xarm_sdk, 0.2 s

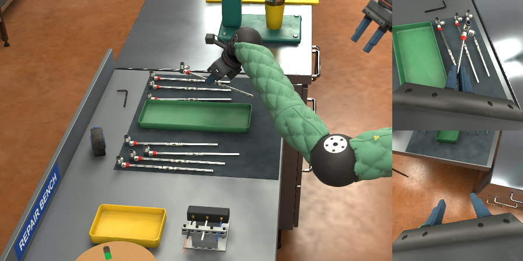R 754 189 1060, 18 54 -82, 95 -31 0, 60. L 996 570 972, 59 17 -79, 29 -96 1, 7. Camera -308 1536 1990, 66 -46 -60, -60 -80 -5
right.set_servo_cartesian([754.2, 189.2, 1059.8, 180.0, -34.9, 71.9])
right.set_gripper_position(460)
left.set_servo_cartesian([996.5, 569.8, 971.8, 179.3, -37.9, 17.0])
left.set_gripper_position(55)

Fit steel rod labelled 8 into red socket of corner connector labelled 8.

right.set_servo_cartesian([754.3, 188.9, 1059.8, 180.0, -34.9, 71.9])
left.set_servo_cartesian([1018.5, 574.8, 964.2, 180.2, -38.1, 26.7])
left.set_gripper_position(0)
